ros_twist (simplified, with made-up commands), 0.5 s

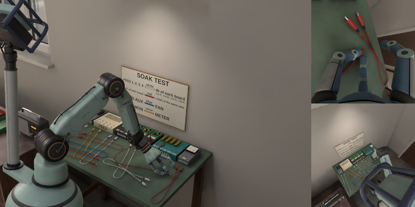R 437 -312 22, 16 -73 -67, -78 -51 37, 36, tips 0 -12 146, 47 27 147, -11 6 147. Base. Camera -765 -1051 1131, 74 51 -45, 58 -82 3

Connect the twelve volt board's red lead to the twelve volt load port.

twist: {linear: {x: -0.004, y: 0.019, z: -0.002}, angular: {x: 0.00, y: 0.00, z: 0.00}}
gripper: {position: 0.035}
thumb: {thumb_x: 0.000, thumb_y: 0.002, thumb_z: 0.004}
index: {index_x: 0.000, index_y: 0.000, index_z: 0.000}
middle: {middle_x: 0.001, middle_y: -0.002, middle_z: -0.002}
cmd_vel: {linear: {x: 0.000, y: 0.000}, angular: {z: 0.000}}
